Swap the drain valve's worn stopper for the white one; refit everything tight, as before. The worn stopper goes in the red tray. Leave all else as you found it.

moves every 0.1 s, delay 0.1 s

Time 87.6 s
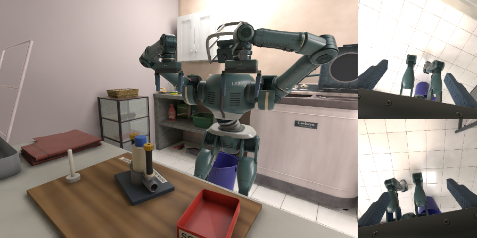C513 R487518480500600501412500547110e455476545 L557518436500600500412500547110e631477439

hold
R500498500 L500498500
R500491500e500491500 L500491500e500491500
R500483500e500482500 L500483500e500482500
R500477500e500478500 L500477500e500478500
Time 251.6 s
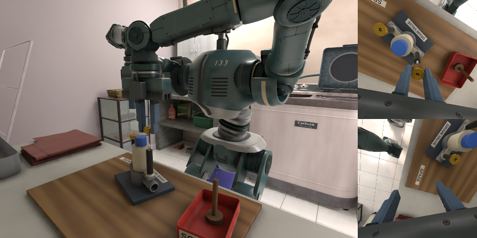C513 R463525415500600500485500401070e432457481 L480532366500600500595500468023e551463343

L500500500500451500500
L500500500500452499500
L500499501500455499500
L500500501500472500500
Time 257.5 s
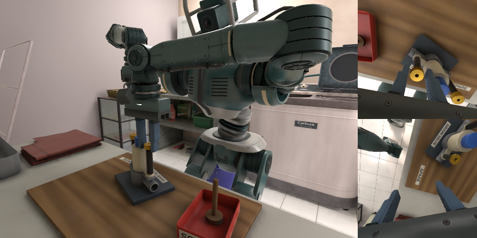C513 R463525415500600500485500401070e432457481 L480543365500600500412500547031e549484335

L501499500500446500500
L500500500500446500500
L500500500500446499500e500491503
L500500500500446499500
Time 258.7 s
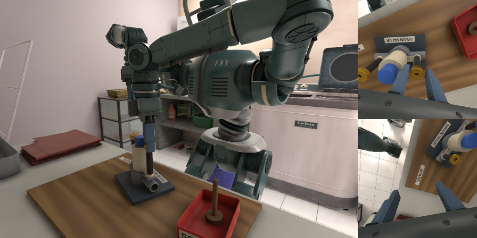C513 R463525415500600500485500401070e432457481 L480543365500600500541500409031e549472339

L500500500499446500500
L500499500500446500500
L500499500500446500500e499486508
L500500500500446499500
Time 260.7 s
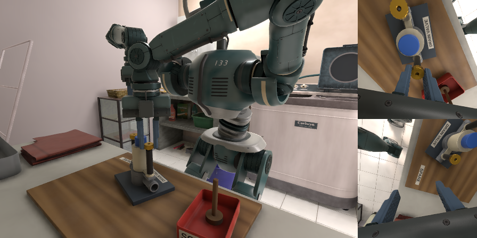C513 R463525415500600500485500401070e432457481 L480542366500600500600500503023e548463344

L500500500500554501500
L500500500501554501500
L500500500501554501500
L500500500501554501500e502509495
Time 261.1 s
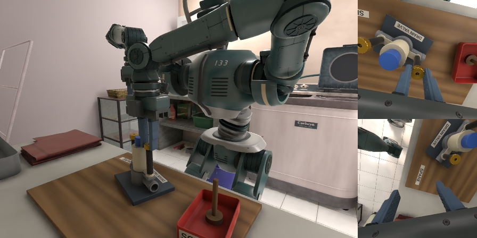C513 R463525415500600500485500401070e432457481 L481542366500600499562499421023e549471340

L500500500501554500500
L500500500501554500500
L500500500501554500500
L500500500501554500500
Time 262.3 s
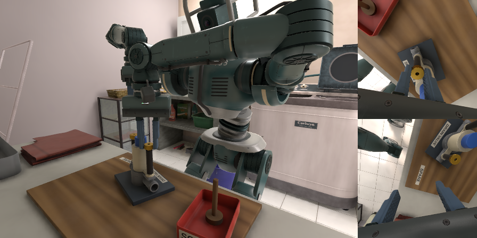C513 R463525415500600500485500401070e432457481 L480542366499600499401500514023e549482336

L500500500501553499500e499505499
L500500500500554499500
L500500500500554499500
L500500499500554499500
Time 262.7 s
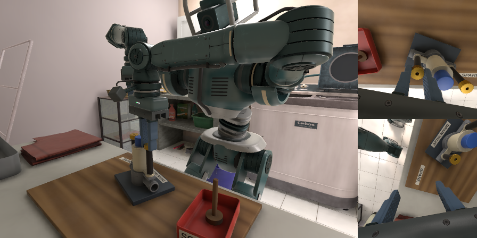C513 R463525415500600500485500401070e432457481 L480542366499600500452500588023e549485335

L500500499500550499510
L500500499500531500509
hold
hold
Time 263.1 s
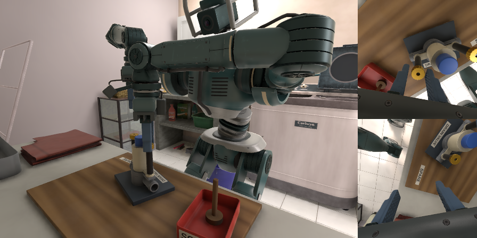C513 R463525415500600500485500401070e432457481 L480542365499600500499500600032e550487334

L500500501500500499500
hold
hold
hold
L500500500500477500500e501494501
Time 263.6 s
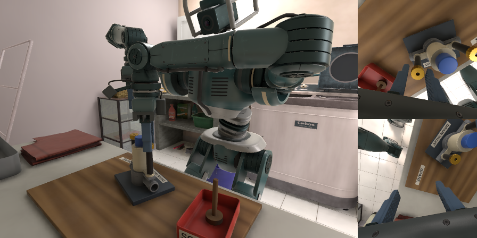C513 R463525415500600500485500401070e432457481 L480542366500600500499500600032e549487335

L500500500500454500500
L501500500500447500500
L500500500500446500500
L500500500500446499500e499492502
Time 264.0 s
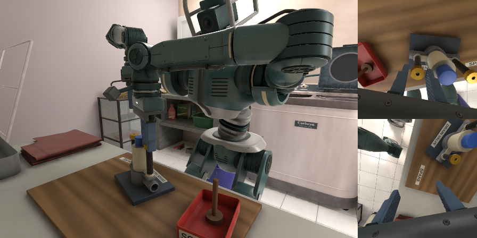C513 R463525415500600500485500401070e432457481 L481542366500600500438500579032e550485335

L500500501500446499500
L500500500500446500500
L500501500500446500500
L500500500500446500500e501492502
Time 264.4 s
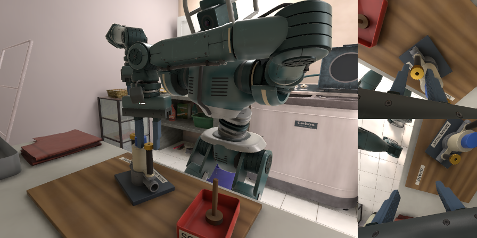C513 R463525415500600500485500401070e432457481 L481543366500600500400500507032e549482336

L500499500500447500500
L500500500500446500500
L500500500500446500500e499489504
L500500500500446500500
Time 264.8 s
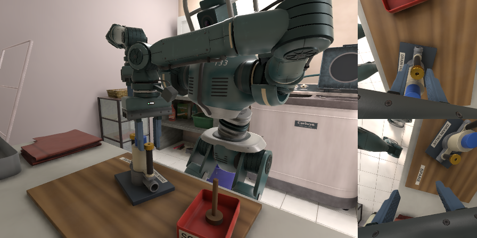C513 R463525415500600500485500401070e432457481 L480543366500600500427500432032e549478337

L500500500500446499500
L500500500500446499500
L500500500500446500500
L500500501499446500500e500488505
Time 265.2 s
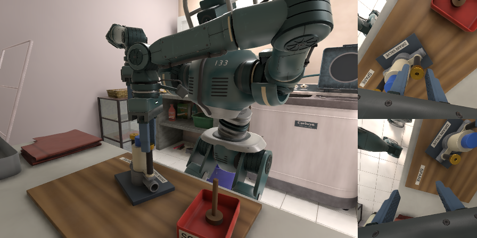C513 R463525415500600500485500401070e432457481 L480542365500600500501500400032e549474338

L501500501500446500500
L500499500500446500500
L500500499500447499500e498488506
L500500500500446499500
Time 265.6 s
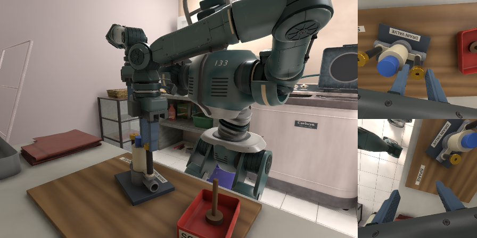C513 R463525415500600500485500401070e432457481 L481542366500600500567500426032e549471340

L500500500500446500500
L500500500500446500500
L500500500500446499500e498486510
L500500501500446499500
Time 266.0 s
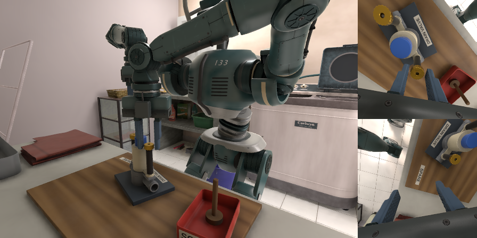C513 R463525415500600500485500401070e432457481 L481543366500600500600500509032e548464344

L500500501499450500500
L500500500500469500500
hold
L500500499500499500500
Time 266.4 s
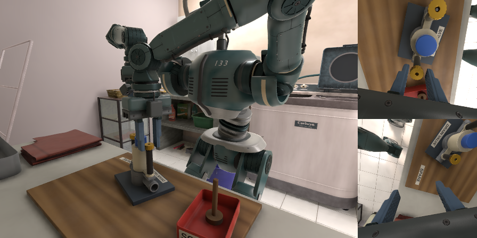C513 R463525415500600500485500401070e432457481 L480542366500600500579500562032e548460347

L500500500500500500468
hold
hold
hold
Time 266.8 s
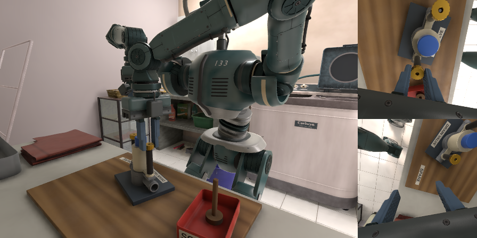C513 R463525415500600500485500401070e432457481 L480542366500600500578500563023e548460347

L501500500500504500500
L500500500500523500500
L500500500500544500500
L500500500500552500500
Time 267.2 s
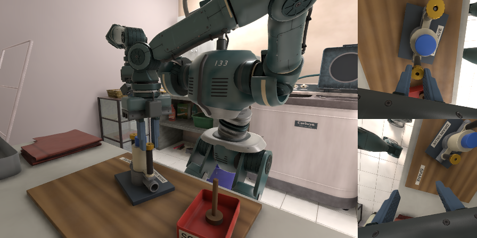C513 R463525415500600500485500401070e432457481 L480542366500600500591500542022e548463345

L500500500500553500500
L500500500500554501500
L500500500500554501500
L500500500500553501500e502509494
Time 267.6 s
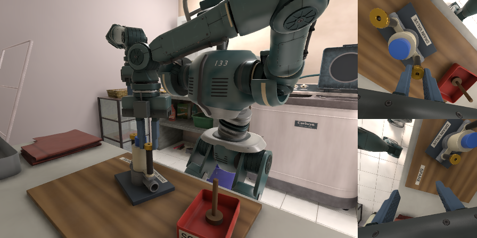C513 R463525415500600500485500401070e432457481 L480543366500600500592499462022e549469341

L500500500501554501500
L500500500501554501500
L500500500501554501500
L500500500501554500500
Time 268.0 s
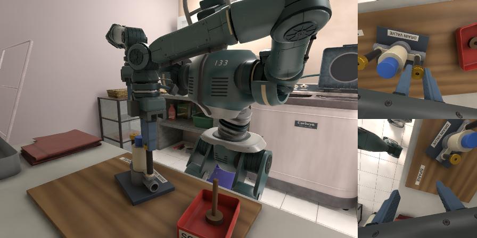C513 R463525415500600500485500401070e432457481 L481543366500600499544499410022e549472339

L500500500501554500500e502508496
L500500500501553500500
L500500500501554500500
L500500500501554500500
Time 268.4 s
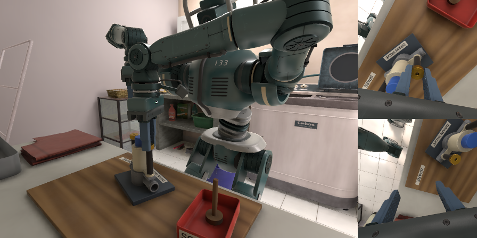C513 R463525415500600500485500401070e432457481 L481543366500600499464499407022e549476338

L500500500501554500500e501508497
L500500500501554500500
L500500500501554500500
L500500500501554499500
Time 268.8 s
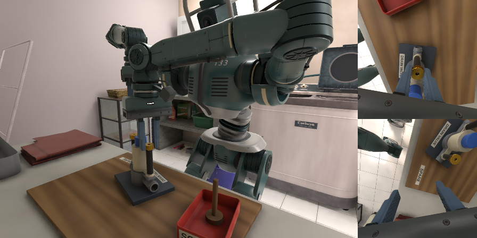C513 R463525415500600500485500401070e432457481 L480543366500600499407499463022e549480336

L500500500501554499500e500504499
L500500500501554499500
L500500500501554499500
L500500500500554499500
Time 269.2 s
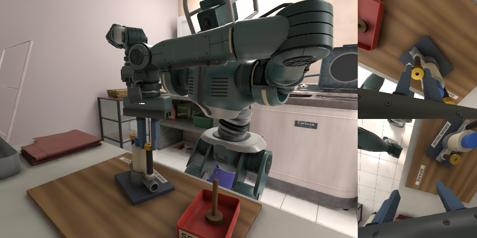C513 R463525415500600500485500401070e432457481 L480543366499600500410500544022e550483335

L500500500500554499500
L500500499500554499500
L500500499500550499510e498504500
L500500499500531499500
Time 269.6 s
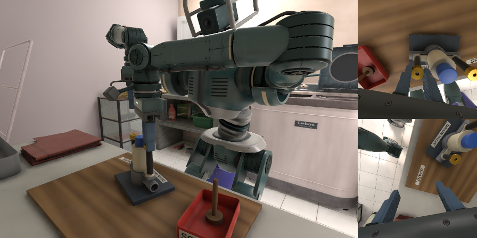C513 R463525415500600500485500401070e432457481 L480543366499600500471500596022e549487335

hold
hold
L500500501500500500500
hold
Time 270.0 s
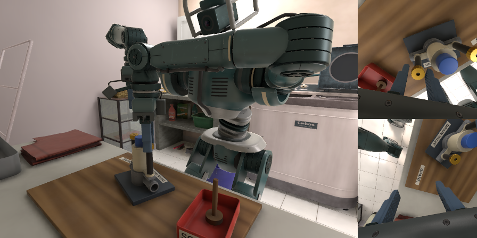C513 R463525415500600500485500401070e432457481 L480543366500600500499500600032e549487335

hold
L501500500500479500500
L501500500500458500500
L500500500500451500500e501493501
L500500500500450500500
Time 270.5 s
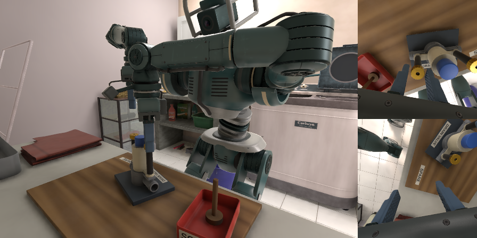C513 R463525415500600500485500401070e432457481 L481543366500600500459500591032e549486335

L500500500500450500500
L500500500500450499500
L500500500500450500500e500492502
L500500500500450500500
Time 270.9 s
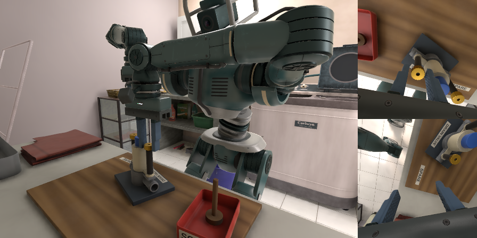C513 R463525415500600500485500401070e432457481 L481543366500600500407500537032e549483335

L500500500500451500500
L499500500500451500500
L500500500500451500500e499491503
L500500500500450500500
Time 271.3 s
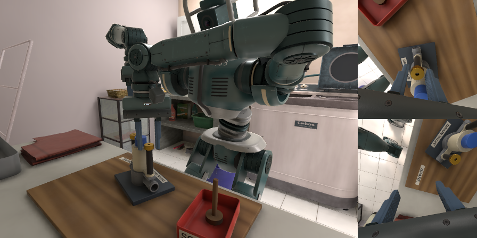C513 R463525415500600500485500401070e432457481 L480543366500600500404500472032e549481336

L500499501500450500500
L500500501500451500500
L501500500500451500500e500491503
L500500500500450500500
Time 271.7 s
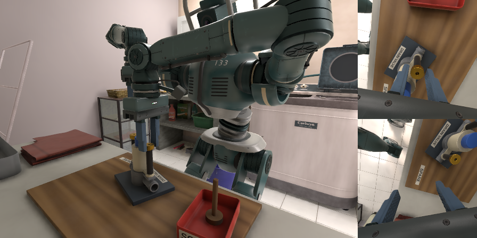C513 R463525415500600500485500401070e432457481 L481543366500600500458500409032e549477337

L500500500500450500500
L500500500500451499500e499489505
L500500500500451500500
L500499500500450500500
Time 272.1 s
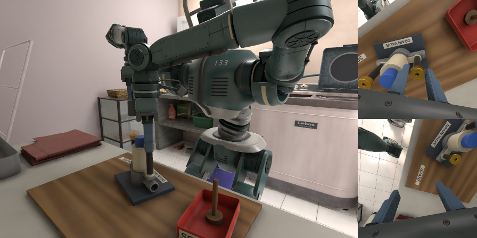C513 R463525415500600500485500401070e432457481 L481543366500600500523500403032e549473339

L500500500500450500500
L500500500500454500500
L500500501500472500500
L500500500
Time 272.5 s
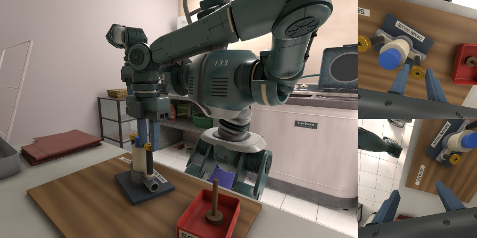C513 R463525415500600500485500401070e432457481 L481543366500600500583500444032e549470340

L500500500500499500500
L500500500500500500468
hold
hold
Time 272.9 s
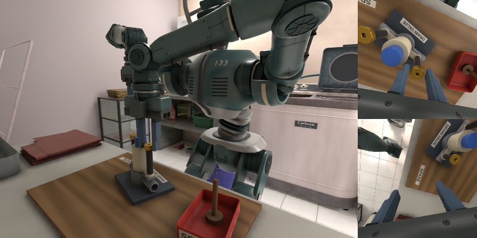C513 R463525415500600500485500401070e432457481 L481543366500600500587500451031e549469341

hold
L500500500500503500500
L500500500500521500500
L500500500500540500500
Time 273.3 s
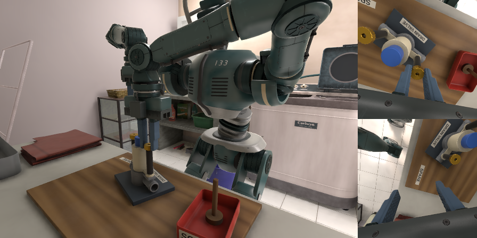C513 R463525415500600500485500401070e432457481 L481543366500600500586500450023e549469341

L500500500500548500500e500507497
L500500500500550500500
L500500500500550500500
L500501500500550500500
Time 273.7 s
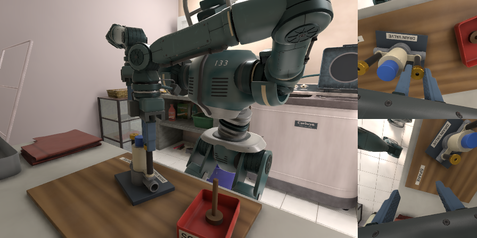C513 R463525415500600500485500401070e432457481 L481543366500600500536500407023e549473339

L500501500500550500500
L500501500500550500500
L500501500500550500500e500506498
L500501500500550500500
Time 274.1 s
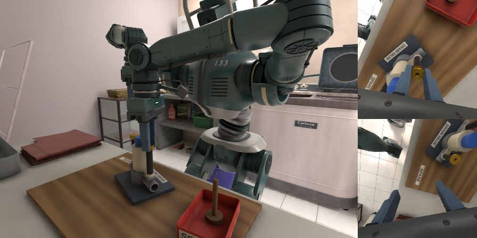C513 R463525415500600500485500401070e432457481 L481543366500600500461500408023e549478337

L500501500500550500500
L500501500501550500500
L500501500501550500500
L500501500501550500500e501505498
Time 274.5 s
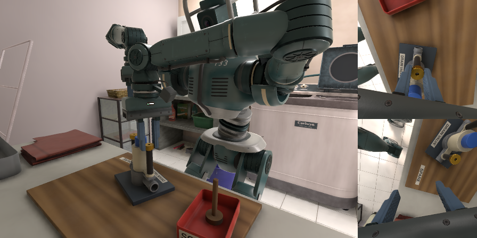C513 R463525415500600500485500401070e432457481 L481543366500600500405500469023e549482336

L500502500501550500500
L500502500501550500500
L500503500501545500500
L500503500501538500500
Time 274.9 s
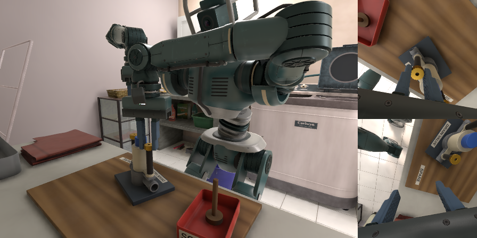C513 R463525415500600500485500401070e432457481 L480543366500600500406500534023e549483335

L501503500500523500500
hold
hold
L501504500501515500500
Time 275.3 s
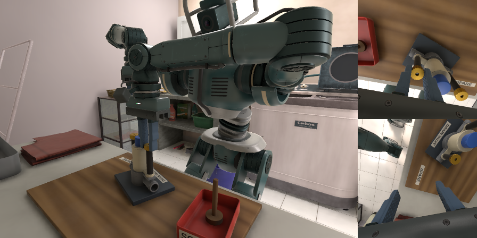C513 R463525415500600500485500401070e432457481 L480543366500600499423500563023e549485335

L501505500501525500500
L501505500500518500500
hold
hold
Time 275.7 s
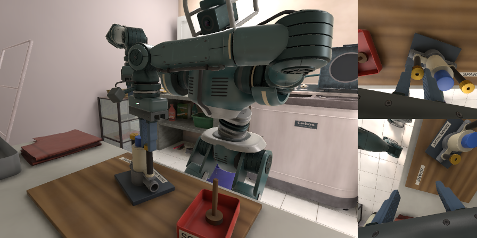C513 R463525415500600500485500401070e432457481 L480543366500600500438500578022e549486335

L501505500500503499510
hold
hold
hold
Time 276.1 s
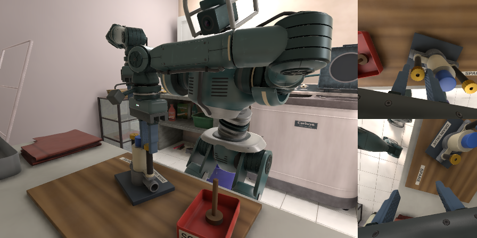C513 R463525415500600500485500401070e432457481 L481544366501600500440500580032e549486335

L500498500
L500491500e501493501
L500483500e504488501
L504474500
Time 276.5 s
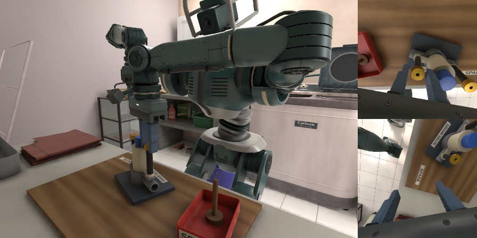C513 R463525415500600500485500401070e432457481 L481541366500600500440500580032e549484335

L511467500
L524467500
L535471500500500500538
L541477500
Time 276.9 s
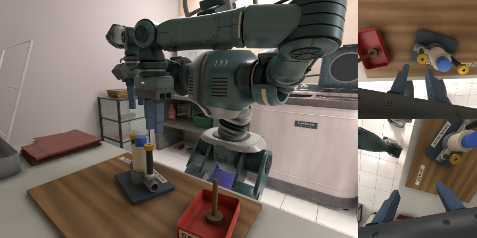C513 R463525415500600500485500401070e432457481 L486529366500600500441500580032e555479335

L540482500
L532491500
L521499501
L510502501
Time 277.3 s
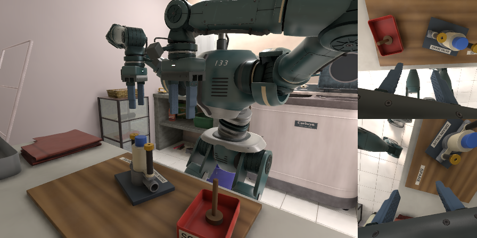C513 R463525415500600500485500401070e432457481 L504522366500600500441500580064e571477332

hold
L500500500
hold
hold
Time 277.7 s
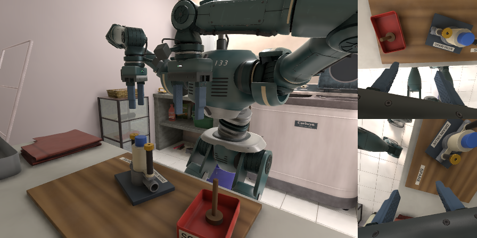C513 R463525415500600500485500401070e432457481 L505522366500600500441500580070e572477332

hold
hold
hold
hold
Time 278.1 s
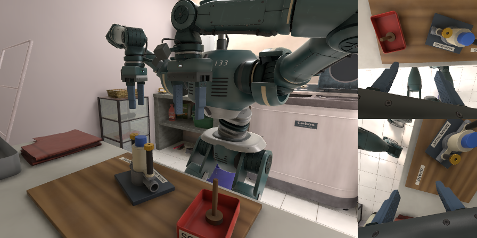C513 R463525415500600500485500401070e432457481 L505522366500600500441500580070e571477332

hold
hold
hold
hold
